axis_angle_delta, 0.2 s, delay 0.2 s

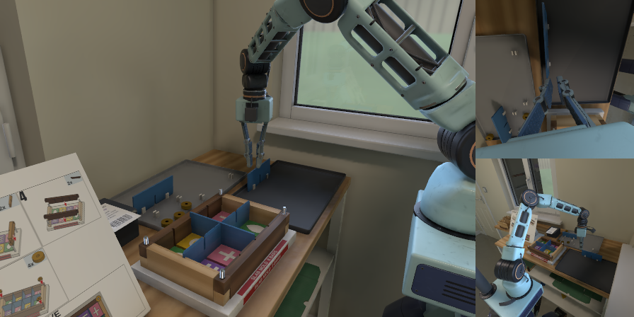R 529 -158 894, -3 -1 -100, -97 -25 4, 14. Base. Camera 128 668 1237, 45 -82 -35, -87 -49 2

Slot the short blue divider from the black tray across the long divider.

position: 1.8 -5.7 -0.6; rotation: -0.03 0.00 -1.00 13.5
base: 0.0 0.0 0.0
